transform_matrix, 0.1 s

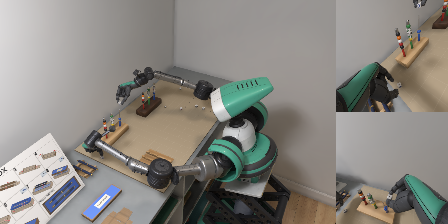R 734 112 194, -1 64 -77, 100 2 0, 2, tips 15 34 125, 16 59 126, 7 44 69, -10 41 60, -22 40 55. L 666 385 68, -9 -20 -98, -93 38 1, 11, tips 16 -28 124, 15 -65 126, 7 -43 74, -10 -40 66, -21 -39 60. Base. Camera -165 1137 1092, 41 -70 -58, -86 -51 1
right matrix: -0.014 1.000 -0.012 0.734 0.766 0.018 0.642 0.112 0.642 0.000 -0.766 0.194; gripper: 0.002; thumb: 0.015 0.034 0.125; index: 0.016 0.059 0.126; middle: 0.007 0.044 0.069; ring: -0.010 0.041 0.060; little: -0.022 0.040 0.055
left matrix: -0.367 -0.926 -0.087 0.666 -0.905 0.377 -0.198 0.385 0.216 0.006 -0.976 0.068; gripper: 0.011; thumb: 0.016 -0.028 0.124; index: 0.015 -0.065 0.126; middle: 0.007 -0.043 0.074; ring: -0.010 -0.040 0.066; little: -0.021 -0.039 0.060
base: 0.000 0.000 0.000

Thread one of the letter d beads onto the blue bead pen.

right matrix: -0.011 1.000 -0.002 0.727 0.768 0.010 0.641 0.129 0.641 0.006 -0.768 0.187; gripper: 0.000; thumb: 0.015 0.039 0.123; index: 0.016 0.055 0.124; middle: 0.007 0.044 0.068; little: -0.021 0.040 0.055
left ring: -0.010 -0.040 0.065
